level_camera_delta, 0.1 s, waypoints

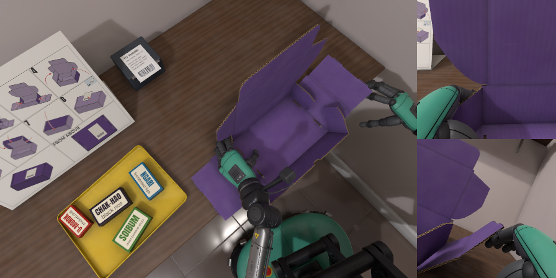R 418 639 294, -63 68 37, -40 -70 59, 96, tips 16 -12 123, 21 97 126, 4 106 125, -12 107 121, -29 104 102. L 71 669 188, 21 75 63, 80 23 -55, 76, tips 27 -5 126, 21 -97 126, 4 -95 125, -12 -91 122, -27 -91 108. Base. Camera 1449, -3 95 31, 100 3 0

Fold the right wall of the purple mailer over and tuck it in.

R500501502500500500500t500499500i500501500m500500500r500501500l500499500 L501512500499500502508t488508499i500501500m500500500r500500500l500499499 B500500500
